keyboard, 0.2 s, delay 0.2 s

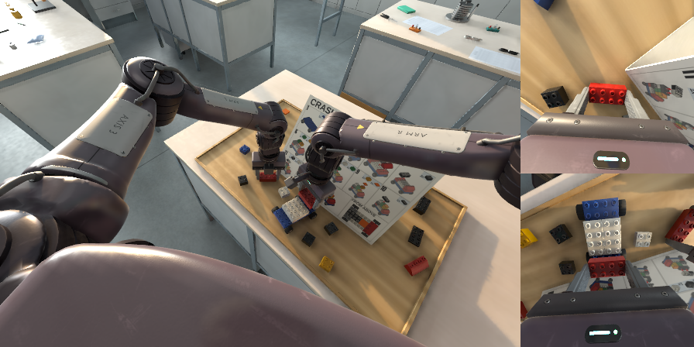R 156 595 315, 0 100 0, -50 0 87, 63. L 28 658 436, 0 100 0, 100 0 0, 63. Base. Head 21 55. Camera 684, 0 83 56, 100 0 0

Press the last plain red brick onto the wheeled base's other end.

R> d2 f8 s1 x12 L> x12
